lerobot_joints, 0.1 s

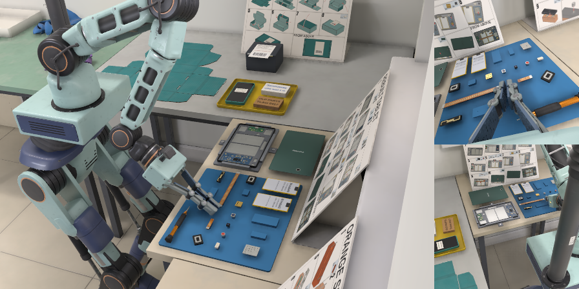R joints -6 62 -27 144 164 80 -159, 466 -119 806, 80 -7 -59, -8 -100 0, 4. Torso joints 362. Base. Camera 889 -959 1642, -35 75 -57, 93 37 -8
{"j1.pos": -5.6, "j2.pos": 61.7, "j3.pos": -26.8, "j4.pos": 143.7, "j5.pos": 163.7, "j6.pos": 79.8, "j7.pos": -159.5, "grip.pos": 3, "t1.pos": 362.2, "forward.pos": 0.0, "left.pos": 0.0, "turn_left.pos": 0.0}

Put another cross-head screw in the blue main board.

{"j1.pos": -5.7, "j2.pos": 61.3, "j3.pos": -27.0, "j4.pos": 143.9, "j5.pos": 163.5, "j6.pos": 79.6, "j7.pos": -159.4, "grip.pos": 4, "t1.pos": 362.2, "forward.pos": 0.0, "left.pos": 0.0, "turn_left.pos": 0.0}
